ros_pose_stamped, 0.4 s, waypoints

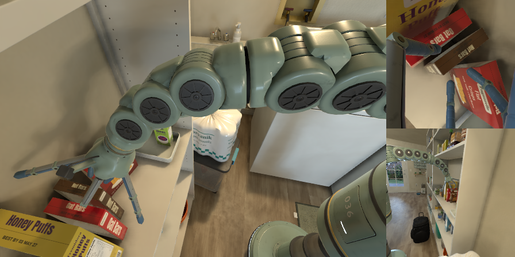R 812 112 220, 54 22 -81, 12 -98 -18, 57, tips 0 -35 191, 138 -45 166, 20 28 192, -21 28 191, -138 -45 166. Camera 517 240 676, 15 -62 -77, -97 -22 -1
pose: {position: {x: 0.8121, y: 0.1116, z: 0.2197}, orientation: {x: -0.952, y: -0.034, z: -0.287, w: 0.103}}
gripper: {position: 0.0574}
thumb: {thumb_x: 0.0000, thumb_y: -0.0349, thumb_z: 0.1915}
index: {index_x: 0.1384, index_y: -0.0450, index_z: 0.1655}
middle: {middle_x: 0.0204, middle_y: 0.0281, middle_z: 0.1916}
ring: {ring_x: -0.0206, ring_y: 0.0284, ring_z: 0.1914}
little: {little_x: -0.1382, little_y: -0.0449, little_z: 0.1656}

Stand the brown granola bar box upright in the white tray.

pose: {position: {x: 0.8157, y: 0.1127, z: 0.2140}, orientation: {x: -0.950, y: -0.037, z: -0.288, w: 0.110}}
gripper: {position: 0.0534}
thumb: {thumb_x: 0.0000, thumb_y: -0.0319, thumb_z: 0.1915}
index: {index_x: 0.1385, index_y: -0.0447, index_z: 0.1657}
middle: {middle_x: 0.0184, middle_y: 0.0251, middle_z: 0.1916}
ring: {ring_x: -0.0186, ring_y: 0.0264, ring_z: 0.1914}
little: {little_x: -0.1382, little_y: -0.0449, little_z: 0.1657}
